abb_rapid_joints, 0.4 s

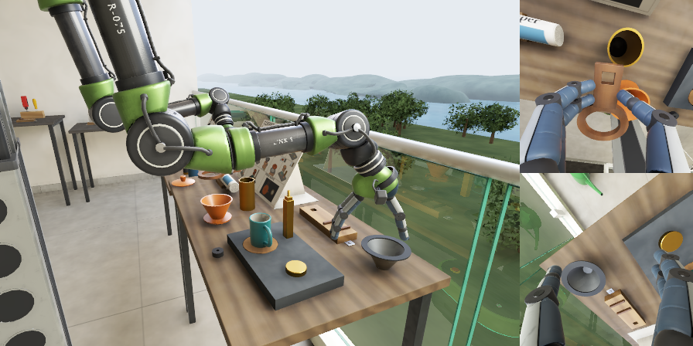R joints 20 4 91 -16 -59 -154, 518 -410 139, 0 1 -100, -74 68 1, 126, tips 0 -75 146, 12 74 146, -12 74 146. L joints -1 5 93 40 -100 91, 490 141 158, 0 1 -100, -13 -99 -1, 30, tips 0 24 145, 12 -24 146, -12 -24 146. Torso joints 817. Base. Camera -18 -744 471, 56 77 -31, 80 -59 -1
T_ROB_R: MoveAbsJ [20.4,4.3,91.4,-16.1,-59.1,-153.9], vmax, fine, tool0;
T_ROB_R: g_MoveTo 126.1;
T_ROB_R: Set_thumb [0.0,-75.2,145.7];
T_ROB_R: Set_index [11.5,73.9,146.2];
T_ROB_R: Set_middle [-11.5,73.6,146.3];
T_ROB_L: MoveAbsJ [-1.5,5.3,93.2,40.1,-100.3,90.8], vmax, fine, tool0;
T_ROB_L: g_MoveTo 30.0;
T_ROB_L: Set_thumb [0.0,23.5,144.8];
T_ROB_L: Set_index [11.5,-23.5,146.3];
T_ROB_L: Set_middle [-11.5,-23.8,146.4];
Set_torso [816.6];
Set_base [0.0,0.0,0.0];

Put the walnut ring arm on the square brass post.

T_ROB_R: MoveAbsJ [20.4,4.3,91.4,-16.1,-59.1,-154.0], vmax, fine, tool0;
T_ROB_R: Set_thumb [0.0,-74.5,145.8];
T_ROB_R: Set_index [11.5,74.0,146.1];
T_ROB_R: Set_middle [-11.5,72.9,146.4];
T_ROB_L: MoveAbsJ [-17.5,8.0,95.5,39.6,-94.9,105.0], vmax, fine, tool0;
T_ROB_L: g_MoveTo 15.2;
T_ROB_L: Set_thumb [0.0,3.4,137.1];
T_ROB_L: Set_index [11.5,-6.6,140.4];
T_ROB_L: Set_middle [-11.5,-6.3,140.8];
Set_base [-0.2,-0.1,0.0];
